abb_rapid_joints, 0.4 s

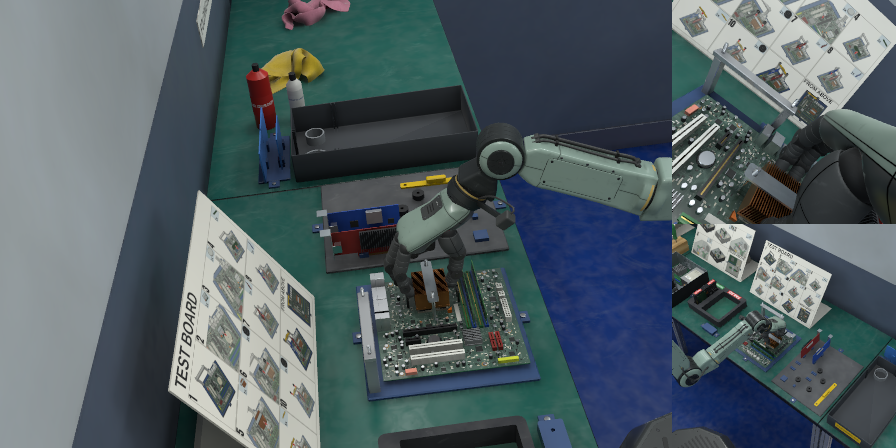R joints 0 7 102 7 -72 -12, 618 42 58, 0 -1 -100, 98 21 0, 50, tips 19 21 149, 31 90 150, 8 90 150, -14 51 67. Torso joints 709. Base. Camera 490 1070 991, 20 -77 -61, -98 -16 -12
MoveAbsJ [0.1,6.7,101.7,7.3,-72.1,-12.2], vmax, fine, tool0;
g_MoveTo 49.7;
Set_thumb [19.0,21.4,148.6];
Set_index [30.8,90.2,150.1];
Set_middle [8.1,90.3,149.7];
Set_ring [-13.6,51.1,67.1];
Set_torso [708.6];
Set_base [0.0,0.0,0.0];

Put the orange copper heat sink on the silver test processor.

MoveAbsJ [0.0,6.7,101.5,7.2,-71.9,-12.2], vmax, fine, tool0;
g_MoveTo 52.6;
Set_thumb [18.9,20.2,148.6];
Set_index [30.8,91.3,150.2];
Set_middle [8.2,91.4,149.7];
Set_ring [-13.6,51.2,67.0];
Set_base [0.2,0.0,0.0];
